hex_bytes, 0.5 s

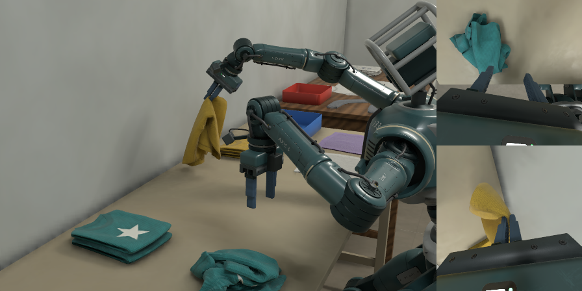R -29 402 1797, -53 81 25, -73 -59 34, 4. L 102 499 1175, 0 100 0, 63 0 78, 66. Base. Camera 676, 0 30 95, 100 0 0

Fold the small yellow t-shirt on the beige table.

7F65898107DC800802F16800800800800800800674800800800
